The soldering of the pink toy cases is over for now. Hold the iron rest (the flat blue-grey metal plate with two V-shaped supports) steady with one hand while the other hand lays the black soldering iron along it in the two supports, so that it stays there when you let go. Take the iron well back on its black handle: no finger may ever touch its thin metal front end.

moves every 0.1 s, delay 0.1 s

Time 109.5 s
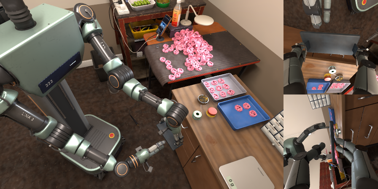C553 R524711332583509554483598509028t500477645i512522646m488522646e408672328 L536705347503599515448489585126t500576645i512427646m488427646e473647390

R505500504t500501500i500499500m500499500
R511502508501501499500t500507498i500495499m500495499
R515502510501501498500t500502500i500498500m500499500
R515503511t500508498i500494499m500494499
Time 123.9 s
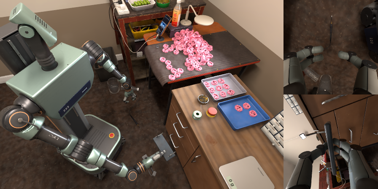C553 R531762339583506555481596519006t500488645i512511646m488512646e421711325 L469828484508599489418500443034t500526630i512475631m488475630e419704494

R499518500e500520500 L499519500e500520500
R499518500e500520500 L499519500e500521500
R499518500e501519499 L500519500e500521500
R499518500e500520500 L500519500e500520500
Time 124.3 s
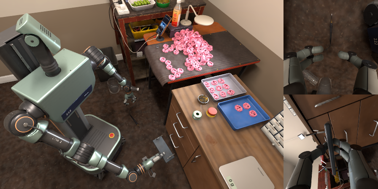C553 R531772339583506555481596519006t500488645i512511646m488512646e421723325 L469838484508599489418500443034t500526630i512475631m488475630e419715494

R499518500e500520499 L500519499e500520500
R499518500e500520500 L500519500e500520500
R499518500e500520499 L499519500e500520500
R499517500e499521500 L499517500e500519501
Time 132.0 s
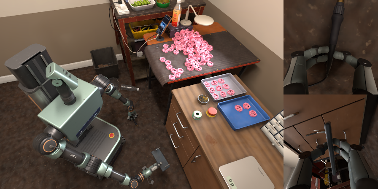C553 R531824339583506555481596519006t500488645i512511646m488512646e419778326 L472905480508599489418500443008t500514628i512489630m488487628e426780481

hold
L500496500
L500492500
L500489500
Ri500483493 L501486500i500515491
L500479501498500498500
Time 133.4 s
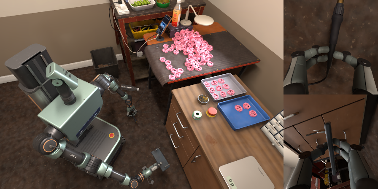C553 R531824339583506555481596519006t500488645i512511647m488512646e419778326 L472888480514597480418500443008t500513629i512489631m488487629e419766497

R499496500 L500497500
R499493500e500496500 L500494500e500496500
R499490500e502490499 L500491500e500492499
R500487500e502486498 L500488499e500489499
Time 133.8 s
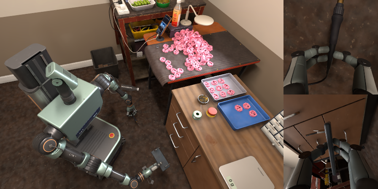C553 R531823339583506555481596519006t500488645i512511647m488512646e418777326 L472886480514597480418500443008t500513629i512489631m488487629e419765497

R499484500e501485499 L499485499t500489494i500515490e500486500
R499480500e501482499 L499481500e500482500
R499477500e501479499 L500478500e500479500
R499475500e499479501 L500475500e501477501
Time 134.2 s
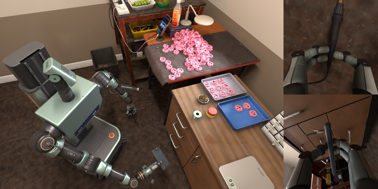C553 R531815339583505556481596519006t500488645i512511647m488512646e419768326 L472878480514597480418500443008t500514629i512490631m488487629e419756497

R499472500e497481502 L500473500e500475503
R499471500e496481503 L500472500e500474504
R499474500e498480501 L500474500e501476503
R500476500e501478500 L500477500e501478501
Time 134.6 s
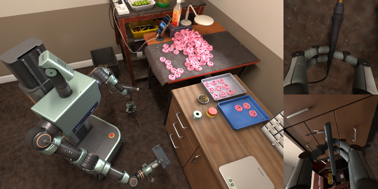C553 R531805339583506555481596519006t500488645i512511647m488512646e417762327 L472868480514597480418500443008t500514629i512490631m488487629e419748498

R500478500e502478499 L500479500e500480499
R500477500e501478499 L500478500e500479500
R499477500e500479500 L500478500e500479500
R499476500e500479500 L500477500e500479500
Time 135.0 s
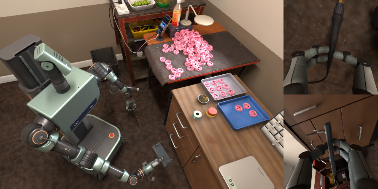C553 R532796339583506555481596519006t500488645i512511647m488512646e418753327 L472859480514597480418500443008t500514629i512490631m488487629e419738498

R499476500e500479500 L500476500i500515489m500506498e500478501
R499477500e501478499 L499477500e500479500
R499477500e500479499 L499478500e500479500
R499477499e501479499 L500479499e500480499
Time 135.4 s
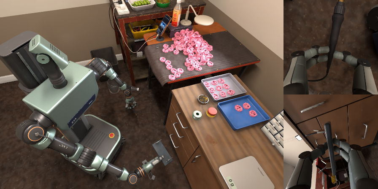C553 R531786339583506555481596519006t500488645i512511647m488512646e417744327 L472850480514597480418500443008t500514629i512490630m488487629e419729499

R499478500e501478499 L500479500e501480499
R499477500e501479499 L499478500e500479500
R499476500e501478499 L500477500e500478500
R499476500e501478500 L500477500e501478500
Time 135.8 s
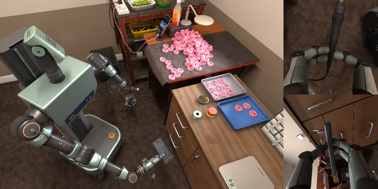C553 R531776339583506556481596519006t500488645i512511647m488512646e417732327 L472840480514597480418500443008t500514629i512490630m488487629e419717498

R499476500e501477499 L500477500e500478500
R499476500e501478499 L499476500e500478500
R499475500e500478500 L499475499e500477501
R499476500e501478499 L500477500e500478500
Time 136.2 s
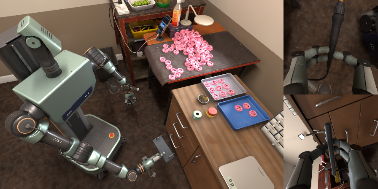C553 R531768339583506555481596519006t500488645i512511647m488512646e417725327 L472831480514597480418500443008t500514629i512490630m488487629e419710498

R499477500e501478499 L500478500e501479500
R500475499e500479500 L499477500e500478501
R499477499e501479499 L499477500e500479500
R499477500e501478499 L500477500e500479500
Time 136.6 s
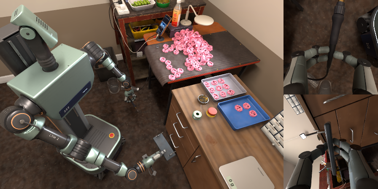C553 R532758339583506555481596519006t500488645i512511647m488512646e417716327 L472822480514597480418500443008t500514629i512490630m488487629e419701498

R499477500e501479499 L500478500e501479500
R499476500e500479500 L499478500e500479500
R499477500e501478499 L499478500e500479500
R499477500e501478499 L499477500e500479500
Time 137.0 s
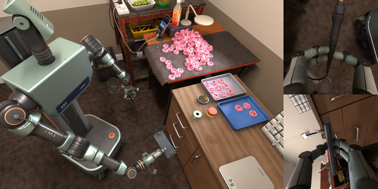C553 R532749339583506555481596519006t500488645i512511647m488512646e417706327 L472812480514597480418500443008t500514629i512490630m488487629e419691498

R499477500e501478499 L500478499e501480499
R499477500e500479500 L499477500e500479500
R499477500e501478499 L499477500e500479500
R498478500e501478499 L499478500e501480499
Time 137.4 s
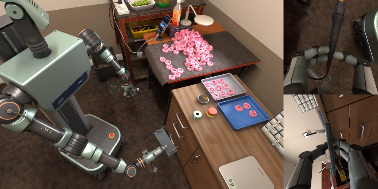C553 R532740339583506555481596519006t500488645i512511647m488512646e417697327 L472803480514597480418500443008t500514629i512490630m488487629e419682498

R499476499e500478499 L500477499e501479500
R499476499e500479500 L500477500e501479500
R499478500e501478499 L499479500e500481499
R498481500e504475497 L499482500e500483496
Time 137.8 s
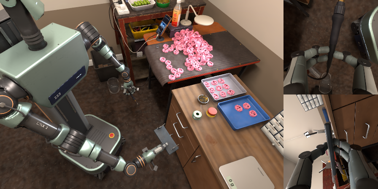C553 R532731339583506555481596519006t500488645i512511647m488512646e417688327 L472794480514597480418500443008t500514629i512490630m488487629e419673498

R499484500e506477496 L499486500e501487495
R499488500e504484497 L500489500e501490498
R499492500e502492499 L499492499e500494500
L499495500
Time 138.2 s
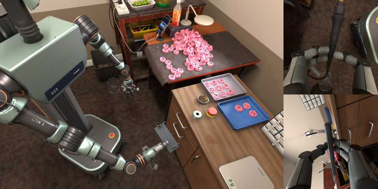C553 R532725339583506555481596519006t500488645i512511647m488512646e419678326 L472789480514597480418500443008t500514629i512490630m488487629e419666497

hold
R499497500
hold
hold
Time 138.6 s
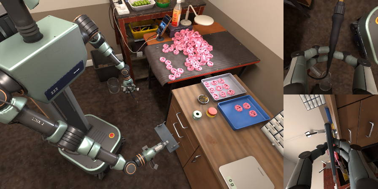C553 R532725339583506555481596519006t500488645i512511647m488512646e419678326 L472788480514597480418500443008t500514629i512490630m488487629e419666497

hold
L504488491
L510477482t500489495m500507496
L515469475
L519464470499499500500
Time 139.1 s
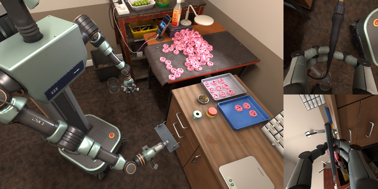C553 R532725339583506555481596519006t500488645i512511647m488512646e419678326 L475782475514597480418500443008t500514629i512490630m488487629e420662501

L520462468
L519462469
L518462469
L519462468499499500500
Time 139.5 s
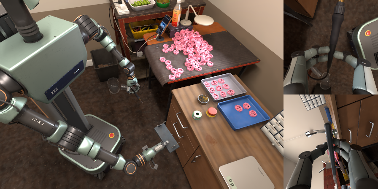C553 R532725339583506555481596519006t500488645i512511647m488512646e419678326 L483769463514597480418500442008t500514630i512490630m488487629e425657505

L520461467
L519462468
L519464469499500501500
L520464467
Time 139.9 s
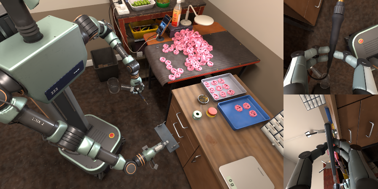C553 R532725339583506555481596519006t500488645i512511647m488512646e419678326 L492753450514597479419499442008t500514630i512490630m488487629e434653507

L521465465t500488493m500506497
L520467465500499501500
L521468464
L523469463499500502500
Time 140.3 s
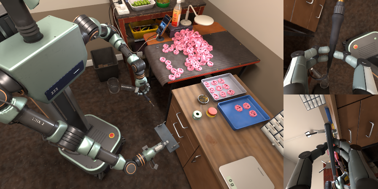C553 R532725339583506555481596519006t500488645i512511647m488512646e419678326 L502736433512597479419497441008t500514630i512490630m488487629e441663499

L523472463
L524473461500500502500
L524475460500500503500
L524477460500500503500
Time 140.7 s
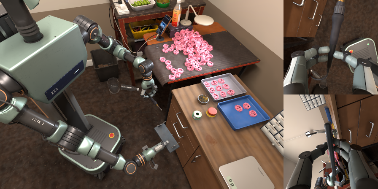C553 R532725339583506555481596519006t500488645i512511647m488512646e419678326 L513725417509597478419494441008t500514630i512490630m488487629e448680477

L525478459500500503500
L525478459500500503500
L525478458500500503500
L525479458500500503500
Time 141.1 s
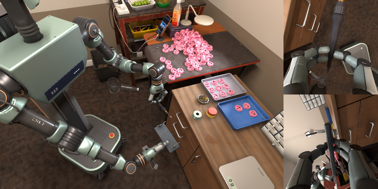C553 R532725339583506555481596519006t500488645i512511647m488512646e419678326 L523717402504597477420490441008t500514630i512490630m488487629e457686456

L525480458500501503500
L525480459500501502500
R498497500 L526479459500500502500
L525479459500500503500
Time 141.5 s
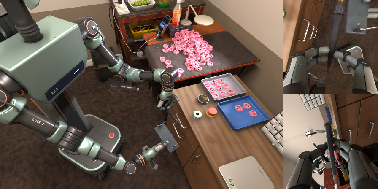C553 R532725339583506555481596519006t500488645i512511647m488512646e418679326 L534709384499597477420486442008t500514630i512490630m488487629e469682432

L520481457501500504500
L511486457503500504500
L491496459506500505500
L472507464508501505500t500487492i500514491m500505497
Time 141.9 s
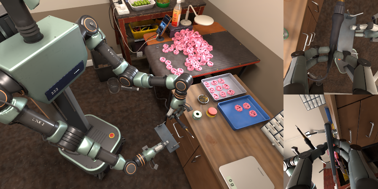C553 R532725339583506555481596519006t500488645i512511647m488512646e418679326 L543702366493598479421482442008t500514630i512490630m488487629e480669413

L466511472508501505500
L471509480507500504500
L483505490
L494501498501500500500
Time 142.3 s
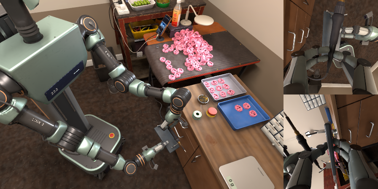C553 R532725339583505555481596519006t500488645i512511647m488512646e418679326 L532706353485598491422482440008t500514630i512490630m488487629e475666400

L499499501
hold
hold
hold
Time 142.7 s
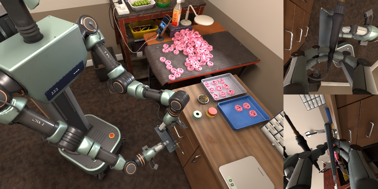C553 R532725339583506555481596519006t500488645i512511647m488512646e418679326 L530707352485598492422483440008t500514630i512490630m488487629e474667399

hold
hold
hold
hold
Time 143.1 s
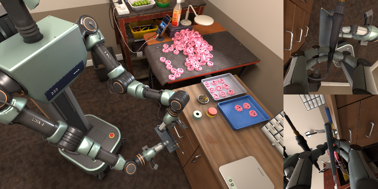C553 R532725339583506555481596519006t500488645i512511647m488512646e418679326 L531707352485598492422483440008t500514630i512490630m488487629e474667399

hold
L498505502503499502500
L496512503506497503500
L496513503507497503500
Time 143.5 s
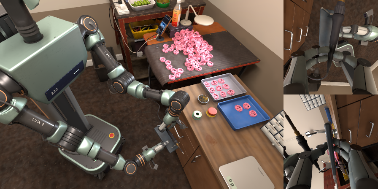C553 R532725339583505555481596519006t500488645i512511647m488512646e418679326 L530709353483598494423483439008t500514630i512490630m488487629e474666399

L496511503506498503500
L497509502505499503500
L497508502504499502500
L498504501
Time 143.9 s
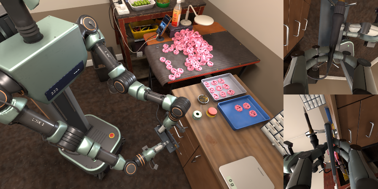C553 R532725339583506555481596519006t500488645i512511647m488512646e418679326 L529714354478598502425485435008t500514630i512490630m488487629e476663397

hold
hold
hold
hold
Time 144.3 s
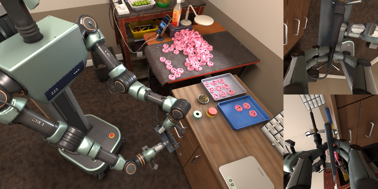C553 R532725339583506555481596519006t500488645i512511647m488512646e418679326 L529715354478597503426485435008t500514630i512490630m488487629e476663397

Lt500490494i500510494m500505499
Lt500498504i500503504m500496507
Lt500521517i500477518m500473518
Lt500546518i500454519m500454518
